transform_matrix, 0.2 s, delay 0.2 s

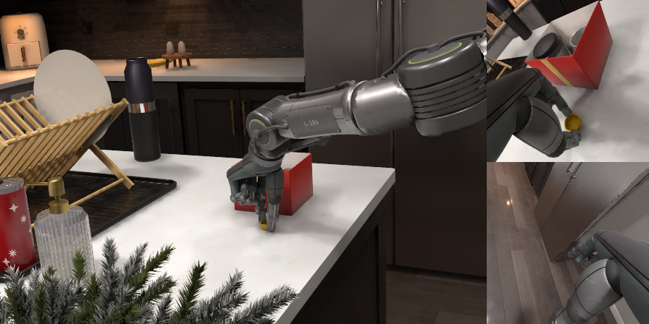R 687 -494 183, 0 0 -100, 100 0 0, 114, tips 18 -13 147, 25 124 148, 5 125 149, -15 125 145, -33 123 122. L 466 790 19, 0 0 -100, -100 -1 0, 14, tips 18 -33 148, 18 -77 149, 8 -52 81, -12 -48 72, -25 -47 65. Camera -638 1196 479, 91 -30 -28, -33 -94 -7
right matrix: 0.000 1.000 -0.002 0.687 1.000 0.000 -0.001 -0.494 -0.001 -0.002 -1.000 0.183; gripper: 0.114; thumb: 0.018 -0.013 0.147; index: 0.025 0.124 0.148; middle: 0.005 0.125 0.149; ring: -0.015 0.125 0.145; little: -0.033 0.123 0.122
left matrix: 0.012 -1.000 0.002 0.466 -1.000 -0.012 0.004 0.790 -0.004 -0.002 -1.000 0.019; gripper: 0.014; thumb: 0.018 -0.033 0.148; index: 0.018 -0.077 0.149; middle: 0.008 -0.052 0.081; ring: -0.012 -0.048 0.072; little: -0.025 -0.047 0.065

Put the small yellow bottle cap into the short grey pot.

right matrix: 0.000 1.000 -0.002 0.687 1.000 0.000 0.000 -0.494 0.000 -0.002 -1.000 0.183
left matrix: 0.012 -1.000 0.002 0.466 -1.000 -0.012 0.004 0.790 -0.004 -0.002 -1.000 0.023; gripper: 0.000; thumb: 0.019 -0.045 0.145; index: 0.019 -0.065 0.146; middle: 0.008 -0.053 0.075; ring: -0.012 -0.049 0.068; little: -0.025 -0.048 0.061
